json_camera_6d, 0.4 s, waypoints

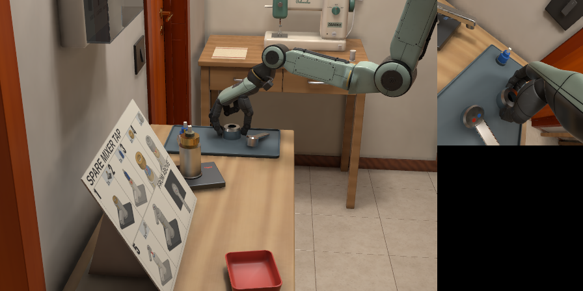R 41 -50 1985, -1 91 41, -98 -8 16, 52, tips 19 20 148, 31 91 150, 8 92 150, -13 51 67. Base. Camera 790, 0 -91 -41
{"arm": {"position": [0.041, -0.050, 1.985], "rotation": [-0.177, 0.398, -0.900, -0.984, -0.078, 0.159], "gripper": 0.052, "thumb": [0.019, 0.020, 0.148], "index": [0.031, 0.091, 0.150], "middle": [0.008, 0.092, 0.150], "ring": [-0.013, 0.051, 0.067]}, "base": [0.000, 0.000, 0.000]}

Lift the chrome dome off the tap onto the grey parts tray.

{"arm": {"position": [0.040, -0.070, 1.976], "rotation": [-0.178, 0.398, -0.900, -0.984, -0.080, 0.160], "gripper": 0.070, "thumb": [0.019, 0.011, 0.148], "index": [0.031, 0.100, 0.150], "middle": [0.008, 0.101, 0.150], "ring": [-0.013, 0.048, 0.076]}, "base": [0.000, 0.000, 0.000]}
